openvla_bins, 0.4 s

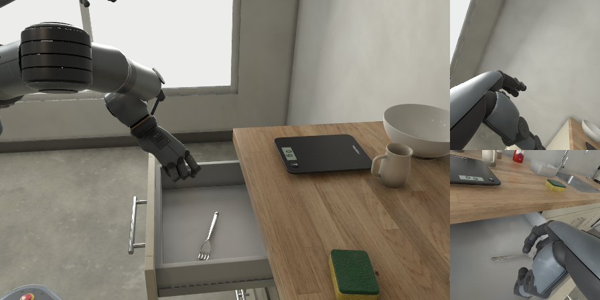R -104 58 1033, 17 71 68, 72 38 -58, 14, tips 17 25 108, 26 68 109, 6 44 75, -13 40 66. L -374 -460 1284, 83 53 -16, -50 58 -65, 96, tips 17 13 122, 29 -106 124, 6 -107 125, -18 -107 121. Camera 1487, 2 -86 -52

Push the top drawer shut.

70 104 172 112 130 112 37 128 128 128 128 128 128 128 128 128 128 128 128 128 128 128 128 128 128 255 128 128 128 128 128 128 128 128 128 128 128 128
